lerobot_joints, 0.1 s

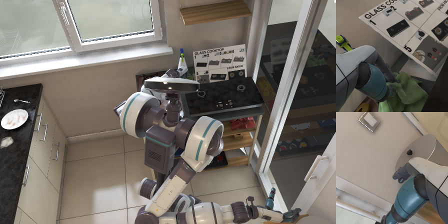R joints -40 -21 67 143 46 -17 89, 83 -616 250, 95 -27 -17, -29 -95 -12, 119, tips 21 -14 152, 30 130 154, 6 130 155. L joints 44 41 -26 93 16 -49 34, 838 365 79, 35 6 -93, -93 -4 -35, 1, tips 16 -45 153, 30 -64 155, 4 -69 156. Torso joints 513. Base. Camera -701 -526 1660, 54 39 -74, 51 -86 -8
{"right_j1.pos": -40.1, "right_j2.pos": -20.9, "right_j3.pos": 66.6, "right_j4.pos": 142.8, "right_j5.pos": 45.7, "right_j6.pos": -16.9, "right_j7.pos": 88.9, "right_grip.pos": 100, "right_thumb_x.pos": 21.3, "right_thumb_y.pos": -13.6, "right_thumb_z.pos": 151.9, "right_index_x.pos": 29.9, "right_index_y.pos": 129.6, "right_index_z.pos": 153.6, "right_middle_x.pos": 5.8, "right_middle_y.pos": 130.3, "right_middle_z.pos": 154.5, "left_j1.pos": 43.6, "left_j2.pos": 40.8, "left_j3.pos": -26.5, "left_j4.pos": 93.3, "left_j5.pos": 16.2, "left_j6.pos": -48.7, "left_j7.pos": 33.6, "left_grip.pos": 1, "left_thumb_x.pos": 15.5, "left_thumb_y.pos": -45.0, "left_thumb_z.pos": 153.0, "left_index_x.pos": 30.2, "left_index_y.pos": -63.5, "left_index_z.pos": 155.0, "left_middle_x.pos": 4.2, "left_middle_y.pos": -69.1, "left_middle_z.pos": 156.0, "t1.pos": 513.3, "forward.pos": 0.0, "left.pos": 0.0, "turn_left.pos": 0.0}

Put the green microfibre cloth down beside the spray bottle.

{"right_j1.pos": -40.1, "right_j2.pos": -20.9, "right_j3.pos": 66.6, "right_j4.pos": 142.8, "right_j5.pos": 45.7, "right_j6.pos": -16.9, "right_j7.pos": 88.9, "right_grip.pos": 100, "right_thumb_x.pos": 21.3, "right_thumb_y.pos": -13.4, "right_thumb_z.pos": 152.0, "right_index_x.pos": 30.0, "right_index_y.pos": 129.5, "right_index_z.pos": 153.6, "right_middle_x.pos": 5.7, "right_middle_y.pos": 130.2, "right_middle_z.pos": 154.5, "left_j1.pos": 42.5, "left_j2.pos": 40.1, "left_j3.pos": -26.6, "left_j4.pos": 92.1, "left_j5.pos": 14.7, "left_j6.pos": -46.9, "left_j7.pos": 34.2, "left_grip.pos": 0, "left_thumb_x.pos": 26.2, "left_thumb_y.pos": -84.1, "left_thumb_z.pos": 135.9, "left_index_x.pos": 28.2, "left_index_y.pos": -37.9, "left_index_z.pos": 142.1, "left_middle_x.pos": 6.5, "left_middle_y.pos": -52.8, "left_middle_z.pos": 148.0, "t1.pos": 513.2, "forward.pos": -0.1, "left.pos": 0.0, "turn_left.pos": 0.0}
